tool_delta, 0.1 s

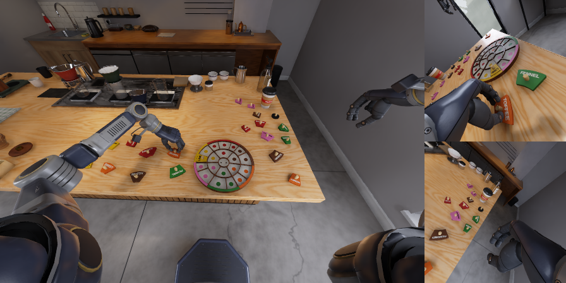R 477 310 357, 0 100 0, 3 0 100, 20, tips 15 29 124, 24 64 125, 6 64 125, -10 40 66, -21 39 60. L -183 552 420, 0 100 0, -100 0 6, 21, tips 16 -29 125, 23 -65 126, 6 -65 125, -10 -40 66, -21 -39 59. Base. Camera 1531, 0 76 65, 100 0 0

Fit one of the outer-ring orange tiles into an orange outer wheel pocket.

R500500500500500500499t500500500i500500500m500500500r500501500l500500500 L501499503500500500499t500500500i500499499m500500499l500500500 B500500500
